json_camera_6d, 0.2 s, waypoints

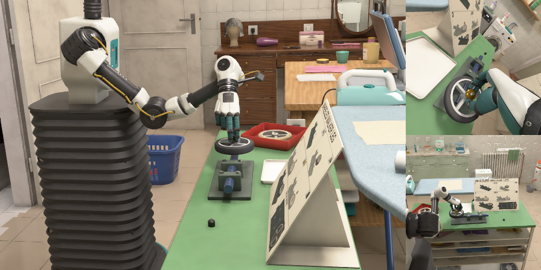R 97 2 1645, 5 96 28, -8 29 -95, 24, tips 16 27 124, 24 66 125, 6 66 126, -10 41 58, -21 40 53. Base. Camera 588, -4 -96 -29
{"arm": {"position": [0.097, 0.002, 1.645], "rotation": [0.996, -0.024, -0.088, -0.077, 0.287, -0.955], "gripper": 0.024, "thumb": [0.016, 0.027, 0.124], "index": [0.024, 0.066, 0.125], "middle": [0.006, 0.066, 0.126], "ring": [-0.010, 0.041, 0.058], "little": [-0.021, 0.040, 0.053]}, "base": [0.000, 0.000, 0.000]}

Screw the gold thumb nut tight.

{"arm": {"position": [0.096, 0.003, 1.646], "rotation": [0.996, -0.022, -0.087, -0.077, 0.289, -0.954], "gripper": 0.034, "thumb": [0.015, 0.020, 0.124], "index": [0.024, 0.073, 0.125], "middle": [0.006, 0.073, 0.126], "ring": [-0.010, 0.041, 0.059], "little": [-0.021, 0.040, 0.055]}, "base": [0.000, 0.000, 0.000]}
